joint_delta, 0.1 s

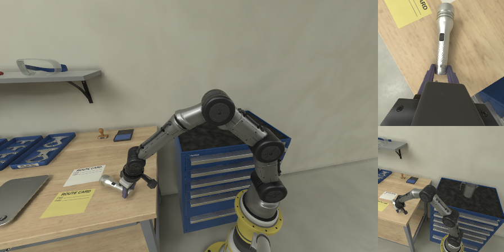R joints -33 19 25 88 -20 28 39, 467 259 19, 40 7 -91, 18 -98 0, 29. Camera 51 424 534, 49 -73 -48, -83 -56 0

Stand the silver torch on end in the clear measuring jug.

R501491486497515522482471
